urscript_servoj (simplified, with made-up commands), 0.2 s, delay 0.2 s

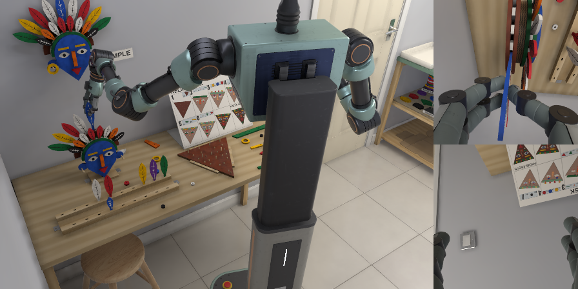R joints -1 23 135 25 -77 -76, 527 -238 1225, 77 19 -60, -15 98 12, 126, tips 0 -75 146, 12 74 147, -12 74 147. L joints 24 46 72 22 -98 3, 482 641 1106, -4 35 -94, -95 -31 -7, 0, tips 0 9 144, 12 -6 146, -12 -7 146. Torso joints 930. Base. Camera -1028 451 1979, 79 -18 -58, -22 -98 1
right: servoj([-0.0106, 0.3965, 2.3568, 0.4290, -1.3526, -1.3266])
right: rq_move(0)
right: set_thumb([0.000, -0.075, 0.146])
right: set_index([0.012, 0.074, 0.147])
right: set_middle([-0.012, 0.074, 0.147])
left: servoj([0.4178, 0.8043, 1.2597, 0.3760, -1.7137, 0.0448])
left: rq_move(255)
left: set_thumb([0.000, 0.009, 0.144])
left: set_index([0.012, -0.006, 0.146])
left: set_middle([-0.012, -0.007, 0.146])
set_torso([0.930])
set_base([0.000, 0.000, 0.0000])

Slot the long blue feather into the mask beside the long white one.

right: servoj([-0.0100, 0.3950, 2.3563, 0.4284, -1.3531, -1.3277])
left: servoj([0.4162, 0.7950, 1.2422, 0.3669, -1.6951, 0.0418])
left: set_thumb([0.000, -0.010, 0.134])
left: set_index([0.012, 0.010, 0.138])
left: set_middle([-0.012, 0.009, 0.139])
set_base([0.000, 0.000, -0.0002])
